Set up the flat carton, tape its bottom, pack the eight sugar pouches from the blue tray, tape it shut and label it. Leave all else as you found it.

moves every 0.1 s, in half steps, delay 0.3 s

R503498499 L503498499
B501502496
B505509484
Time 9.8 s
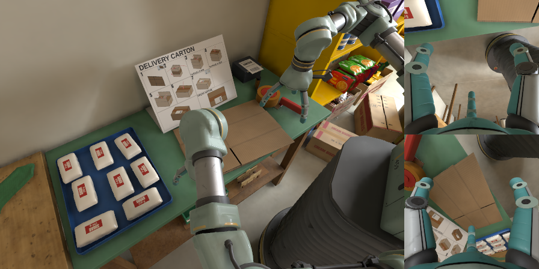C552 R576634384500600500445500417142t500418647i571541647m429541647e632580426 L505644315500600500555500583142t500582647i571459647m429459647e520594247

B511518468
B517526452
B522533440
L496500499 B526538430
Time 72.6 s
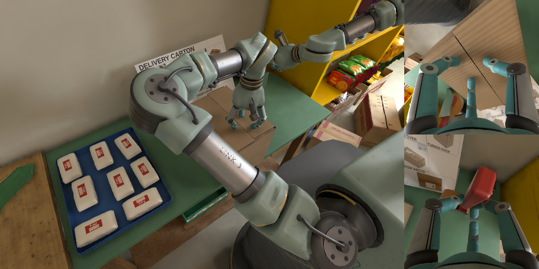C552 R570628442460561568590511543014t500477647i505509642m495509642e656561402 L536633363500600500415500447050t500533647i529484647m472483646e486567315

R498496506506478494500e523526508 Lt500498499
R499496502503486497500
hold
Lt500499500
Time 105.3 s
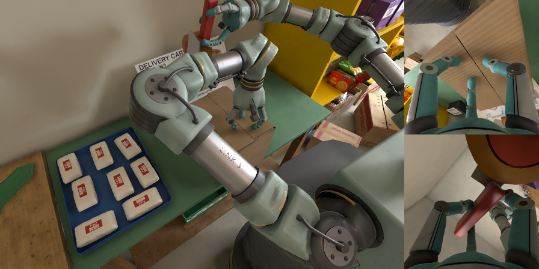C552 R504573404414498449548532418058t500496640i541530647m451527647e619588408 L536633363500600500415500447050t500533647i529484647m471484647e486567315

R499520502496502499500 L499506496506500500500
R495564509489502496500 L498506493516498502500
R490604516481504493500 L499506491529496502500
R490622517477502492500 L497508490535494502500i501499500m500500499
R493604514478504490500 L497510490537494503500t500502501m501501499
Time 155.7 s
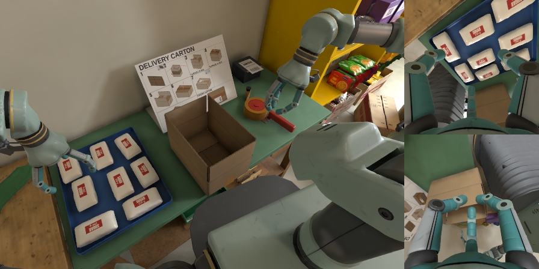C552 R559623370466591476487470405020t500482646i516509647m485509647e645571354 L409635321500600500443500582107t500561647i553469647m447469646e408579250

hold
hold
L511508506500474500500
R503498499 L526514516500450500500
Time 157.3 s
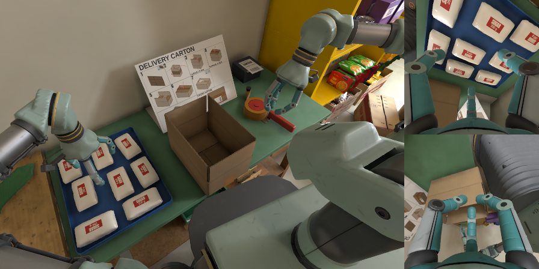C552 R559623370465591476487470406020t500482646i516509647m485509647e643570354 L423645331500600500400500497107t500561647i553469647m447469646e406584262

L521578512501454498500
L513590507
L506582500
L503564499
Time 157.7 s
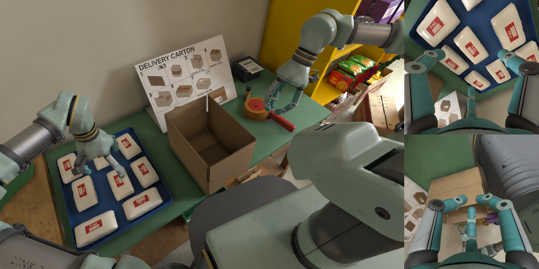C552 R559623370465591476487470406020t500482646i516509647m485509647e644570354 L429651335500600500410500456107t500561647i553469647m447469646e407587268

L501536496
hold
hold
hold
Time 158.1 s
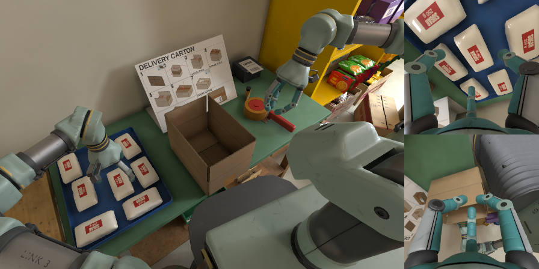C552 R559623370465591476487470406020t500482646i516509647m485509647e644570354 L431664336500600500416500447107t500561647i553469647m447469646e406594270

L501498498
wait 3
L500498500
L498498499
hold
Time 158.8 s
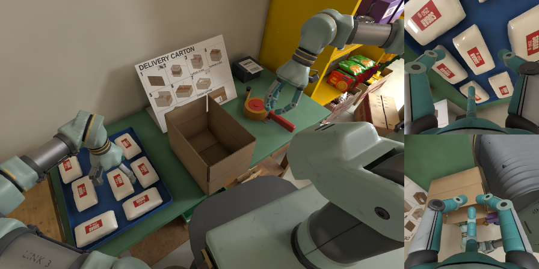C552 R559623370465591476487470406020t500482646i516509647m485509647e644570354 L431666336501600500415501447107t500561647i553469647m447469646e406596270

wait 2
L500526500500496500500
L500552500500492500500
L502568501
L502568501
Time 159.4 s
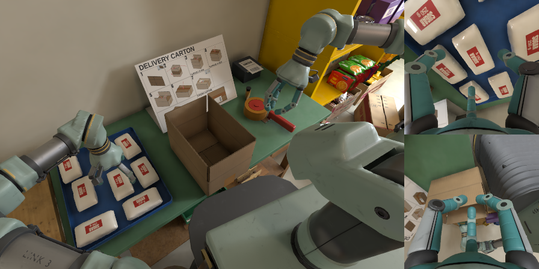C552 R559623370465591476487470406020t500482646i516509647m485509647e644570354 L430666336501600500415501447107t500561647i553469647m447469646e406596270

L500560500
L501554498
L501538498
hold
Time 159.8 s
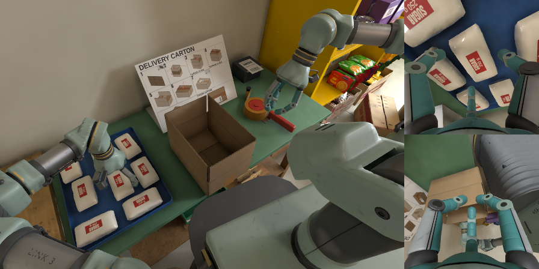C552 R559624370465591476487470406020t500482646i516509647m485509647e644570354 L430675336501600500417500444107t500561647i553469647m447469646e406600272

hold
hold
hold
Lt500497500i497502500m504503501
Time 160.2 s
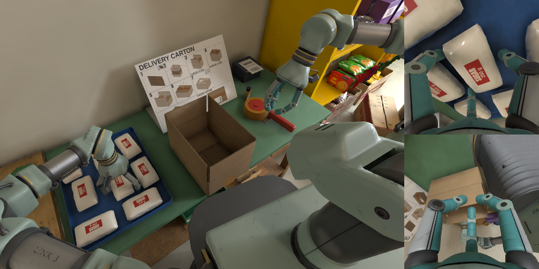C552 R559623370465591476487470406020t500482646i516509647m485509647e644570354 L430682336501600500417500444107t500561647i553469647m447469646e406604273

Lt500490500i491506500m511506501
Lt500490500i491506500m511506500
Lt500492500i490505500m510505500
Lt500495500i491505500m504503500
Lt500495500i496502500m504503500
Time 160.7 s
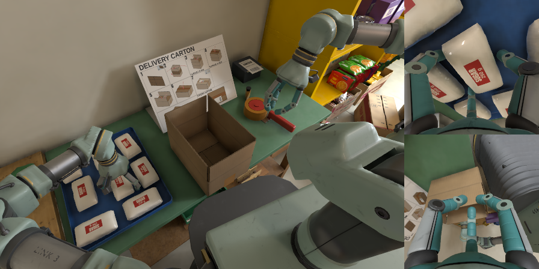C552 R559623370465591476487470406020t500482646i516509647m485509647e644570354 L430683337501600500417501444098t500557647i549471647m451472647e406605273

Lt500493500i496503500m504503500
Lt500496500
Lt500495499
Lt500495499m504503499
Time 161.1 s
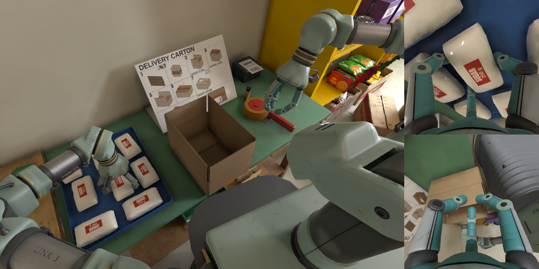C552 R559623370465591476487470406020t500482646i516509647m485509647e644570354 L430683337501600500417501444082t500551647i540476647m458475647e406605273

hold
Lt500498499i497502499m503502499
Lt500492499i490507498m509506499
Lt500486498i484510496m516510497
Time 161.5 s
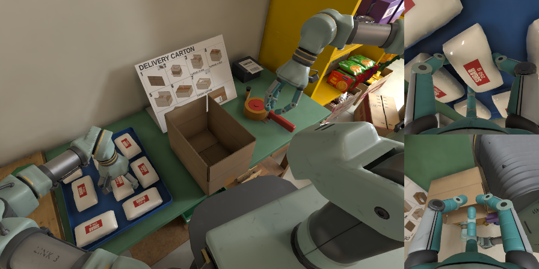C552 R559623370465591476487470406020t500482646i516509647m485509647e644570354 L430683337501600500417501444077t500548647i539477647m460476647e406605273

L501496498t500484498i482511496m518511496
L501486498t500485498i485510496m516510496
L501470498t500489499i490507498m510507498e502478501
L501438498t500492499i494505499m506505499
L503406499t500494499i496503499m504504499
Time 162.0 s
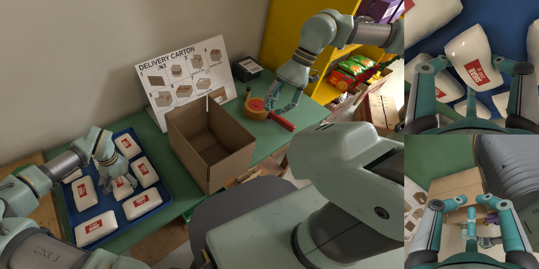C552 R559623370465591476487470406020t500482646i516509647m485509647e644570354 L430683336501600500417501444062t500542646i531481646m467480646e406605273

L512380502t500495499i497503499m503503499
L523370506502500501500t500496500i498502500m502502500
L542368513504500499500m502502500
L558372521508500496500t500496500i498502500
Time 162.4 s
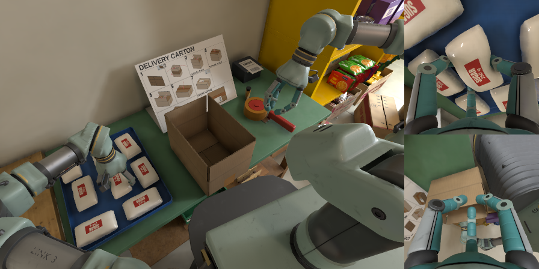C552 R559624370465591476487470406020t500482646i516509647m485509647e644571354 L430676336501600500417501444059t500540647i530482646m468481646e406600272

L573374528508500494500t500496499m502502499
L580378531508500494500i498503499
L586380533508500494500
L588386534508498494500t500496499i498502499
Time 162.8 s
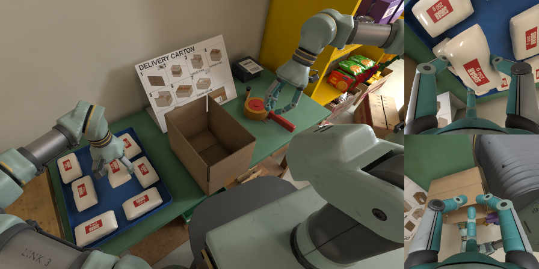C552 R559623370465591476487470406020t500482646i516509647m485509647e644571354 L435657338501600502417502444064t500542647i532480647m466479647e407591272

L591398537509498493500m502503500
L597412543509498493500e544450560
L604432548508500494500
L612448555508500496500
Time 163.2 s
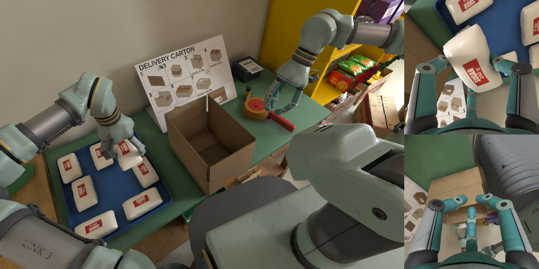C552 R559624370465591476487470406020t500482646i516509647m485509647e643571354 L447639344504600507418507444065t500542647i533480647m465479647e412582278

L619468559506500496500
L626484564506500496500
L629492567506500496500i498503500
L631496568508500496500
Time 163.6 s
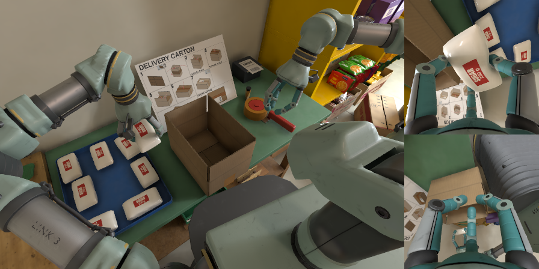C552 R559623370465591476487470406020t500482646i516509647m485509647e644570354 L463627352507599512418512443066t500542647i533480647m465479647e419575287

L629498567
L627498567506500496500
L618498561505500498500
L604498554506500496500
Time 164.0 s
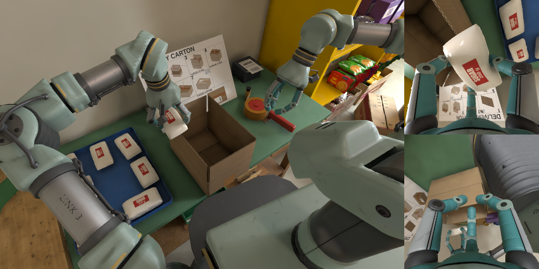C552 R559624370465591476487470406020t500482646i516509647m485509647e644570354 L482625362508599514419515444066t500543647i533480647m465479647e430573302

L579496541
L554496526
L529496513
hold
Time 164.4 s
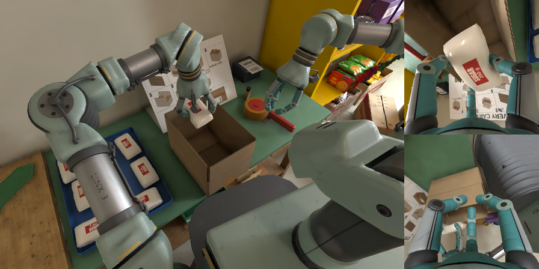C552 R559624370465591476487470406020t500482646i516509647m485509647e644570354 L501625373510598516419517444066t500543647i533480647m465479647e444573315

hold
hold
hold
hold
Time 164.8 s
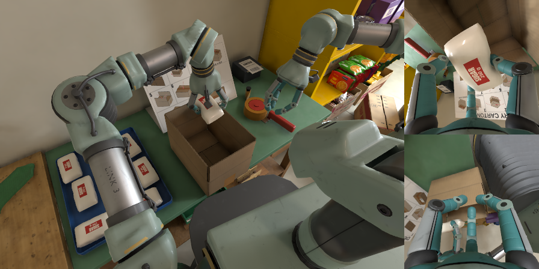C552 R559624370465591476487470406020t500482646i516509647m485509647e644570354 L508625377511598518419519444066t500543647i533480647m465479647e450574319

hold
L498496495
hold
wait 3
L499536497
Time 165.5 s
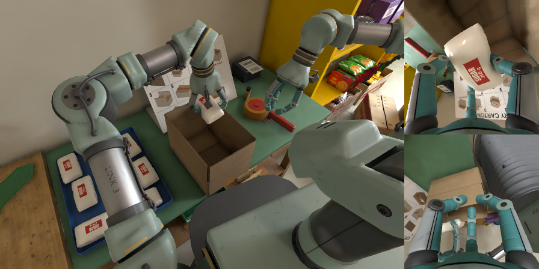C552 R559624370465591476487470406020t500482646i516509647m485509647e644570354 L508626377511598518419519444066t500543647i533480647m465479647e450574319

L500578500
L499618502
L499632504
L501636504
L501636504
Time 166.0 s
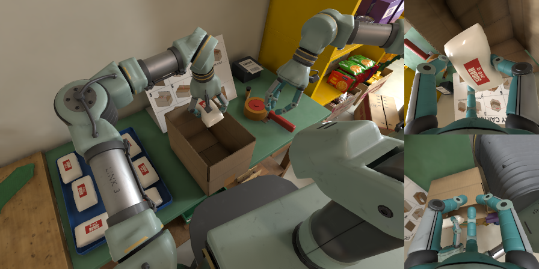C552 R559623370465591476487470406020t500482646i516509647m485509647e644570354 L508632377511598518419519444066t500543647i533480647m465479647e449576320

L501632503
L501628504
L501614509
L500598513
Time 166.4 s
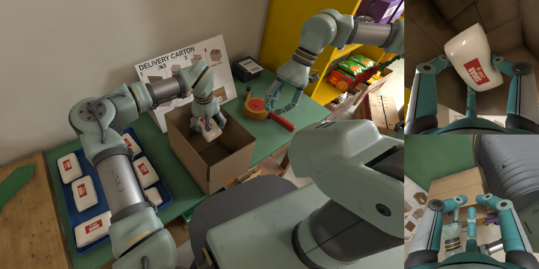C552 R559624370465591476487470406020t500482646i516509647m485509647e644570354 L509654378511598518419519444066t500543647i533480647m465479647e448590323

L499578515
L500560513
L501542509
L500526506
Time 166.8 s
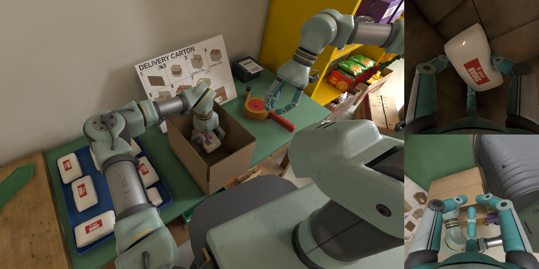C552 R559624370465591476487470406020t500482646i516509647m485509647e644570354 L509672380511598518419519444066t500543647i533480647m465479647e448603325

hold
hold
L499498497
hold
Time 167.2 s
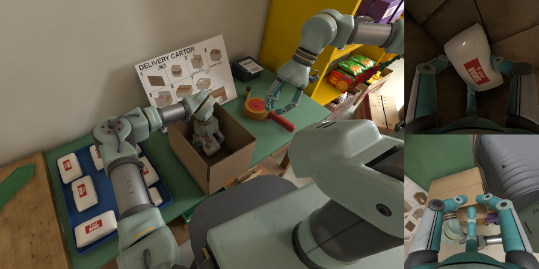C552 R559624370465591476487470406020t500482646i516509647m485509647e644570354 L509679382511598518419519444066t500543647i533480647m465479647e449609326

hold
L499500497t500498500i500501500m501502500
Lt500504500i506498500m496498500
Lt500511500i513494500m489495500
L499496497t500512499i514493499m488494499
L499494496t500511499i512494498m489495499
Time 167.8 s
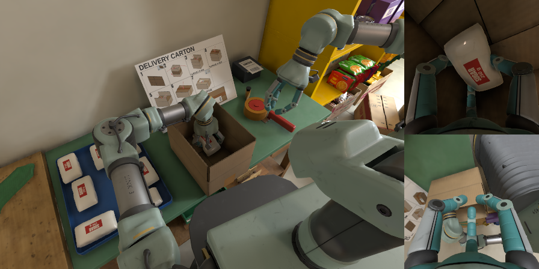C552 R559624370465591476487470406020t500482646i516509647m485509647e644570354 L509680382511598518419519444067t500543647i534479648m464478647e450609326

L499490496t500508499i509496498m492496499
Re497502503 L499478491t500503500i506497499e500482500
L498460487t500499500i502500500
L499436480i498501500m501501500
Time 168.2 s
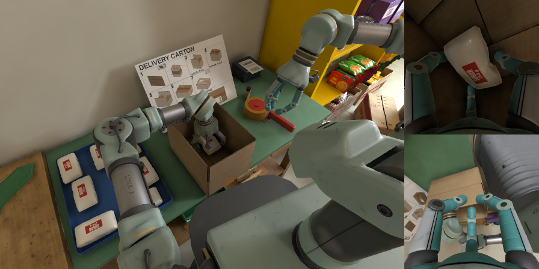C552 R559624370465591476487470406020t500482646i516509647m485509647e644570354 L509680382511598518419519444096t500556646i548472646m452472647e450609327

L498410476m503502500
L497384478
L499364480i499501501
L499350485
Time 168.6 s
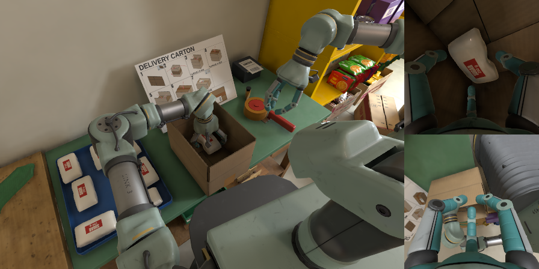C552 R559624370465591476487470406020t500482646i516509647m485509647e644570354 L509674381511598518419519444100t500557646i550471646m449471646e449605326

L498344487
L496342488500500500500
L491348484500502500500
L473374467499512502500
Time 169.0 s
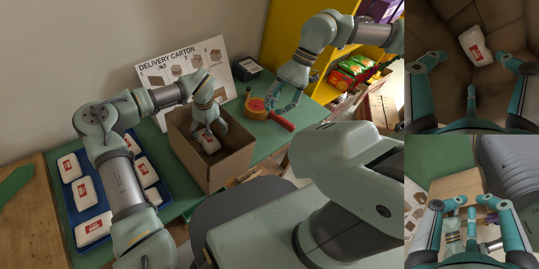C552 R559624370465591476487470406020t500482646i516509647m485509647e644570354 L509654378511598518419519444097t500557646i549472647m451472646e447593324

L453408447500526506500
L426448421499542508500
L407476403499554510500
L394494392498560512500
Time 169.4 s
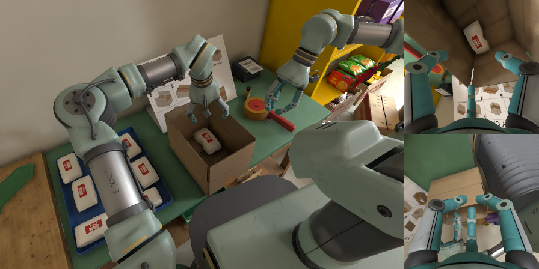C552 R559624370465591476487470406020t500482646i516509647m485509647e644570354 L507632376511598518418519447097t500557646i549472647m451472646e448579320

L389500388497564514500
L390502386497564514500
L392504387497564514500
L395510388497564514500
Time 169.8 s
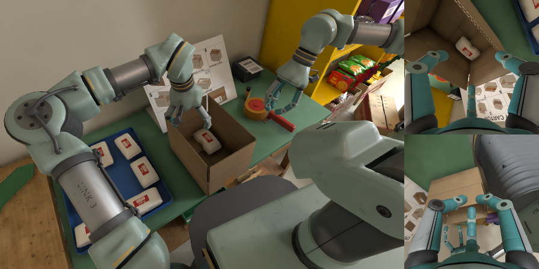C552 R559624370465591476487470406020t500482646i516509647m485509647e643570354 L493627361510598515405514471097t500557646i549472647m451472646e436574308

L400518392497566514500
L409530397496570511500
L419542401494576511500
L429554407494580511500e454526416
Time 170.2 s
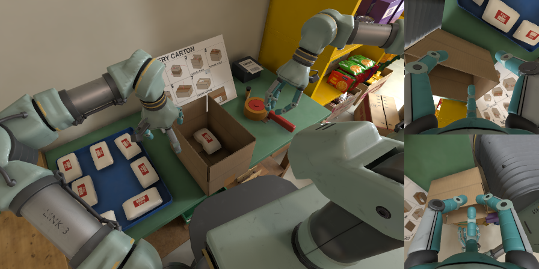C552 R559624370465591476487470406020t500482646i516509647m485509647e644571354 L476629344507599511400507505097t500557646i549472647m451472646e422574292

L436562411494584511500e460528422
L442568413494584511500e465530426
L445574417492584510500
L453584424493576508500
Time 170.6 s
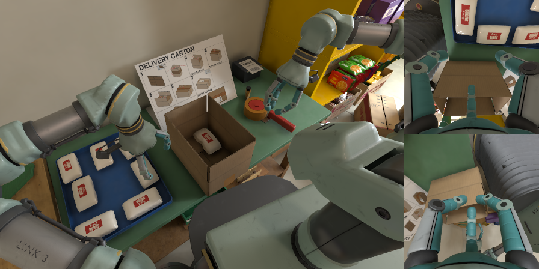C552 R559623370465591476487470406020t500482646i516509647m485509647e644571354 L464635329505600507410501543097t500557646i549472647m451472646e413577276

L461592437494566506500
L473602456496544505500
L486604474
L494588487
